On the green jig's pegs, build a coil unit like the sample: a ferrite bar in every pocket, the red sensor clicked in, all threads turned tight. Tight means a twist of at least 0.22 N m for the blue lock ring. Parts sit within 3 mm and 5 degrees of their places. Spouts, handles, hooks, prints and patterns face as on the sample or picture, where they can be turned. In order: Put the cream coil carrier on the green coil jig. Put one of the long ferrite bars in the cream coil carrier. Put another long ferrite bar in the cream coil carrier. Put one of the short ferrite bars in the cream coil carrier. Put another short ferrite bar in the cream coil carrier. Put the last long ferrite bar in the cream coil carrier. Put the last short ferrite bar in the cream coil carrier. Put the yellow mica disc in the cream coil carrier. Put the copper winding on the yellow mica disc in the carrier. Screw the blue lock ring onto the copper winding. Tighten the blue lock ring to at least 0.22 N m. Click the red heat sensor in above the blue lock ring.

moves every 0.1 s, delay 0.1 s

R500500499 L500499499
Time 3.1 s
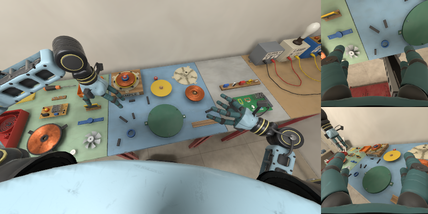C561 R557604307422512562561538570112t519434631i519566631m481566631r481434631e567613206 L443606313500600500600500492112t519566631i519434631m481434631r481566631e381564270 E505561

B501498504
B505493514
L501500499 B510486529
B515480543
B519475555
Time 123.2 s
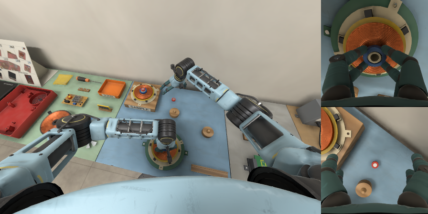C557 R520641376486594531591500541112t519423625i519577625m481576625r481424625e572588296 L506657288500600501400500494024t520520630i519479630m481480630r481521630e430593285 E496557

L499500499500569500500i503524490m503525489r503475489
L499500499500569500500i503524490m503525489r503475489
L500500499500569500500i503524490m503525489r503475489
L500499499500569501500i504524490m504525489r504475489
L500499499500569501500i504524490m504525489r504475489e508478513
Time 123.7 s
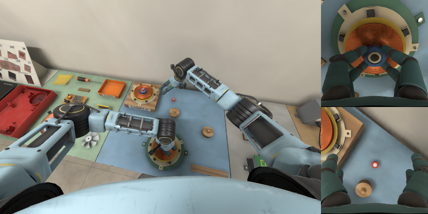C557 R520641376486594531591500541112t519423625i519577625m481576625r481424625e572588296 L506657288500600500448500586024t520520630i519479630m481480630r481521630e432584291 E496557

L500499499500569500500i504524490m504525489r504475489
L500499499500570500500i504524490m504525489r504475489
L500499499500570500500i504524490m504525489r504475489
L499499499500569500500i504524490m504525489r504475489
L499499499501568500500i504524490m504525489r504475489
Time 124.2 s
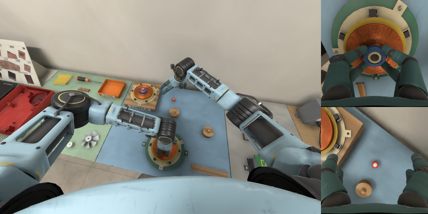C557 R520641376486594531591500541112t519423625i519577625m481576625r481424625e572588296 L506657288500600500535500594024t520520630i519479630m481480630r481521630e434576295 E496557

L499499499501562500500i504524490m504525489r504475489
L499499499501554500500i504524490m504525489r504475489
L500499499500536500500i504524490m504525489r504475489
Li504524490m504524489r504475489
Li504524490m504525489r504475489
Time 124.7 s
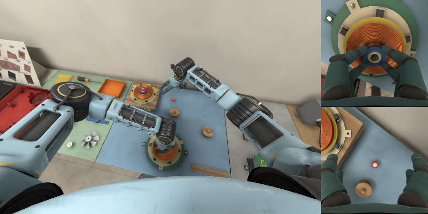C557 R520641376486594531591500541112t519423625i519577625m481576625r481424625e572588296 L506657288500600500593500537024t520520630i519479630m481480630r481521630e436571297 E496557

Li504524490m504525489r504475489
Li504524490m504525489r504475489
Li504524490m504525489r504475489
Lt499493498i502513496m502513496r502487496
Lt500501500i500501500m500501500r500501500
Lt500502500i500498500m500498500r500502500
Lt499504500i500496500m500496500r500504500
hold
Lt500502500m500498500
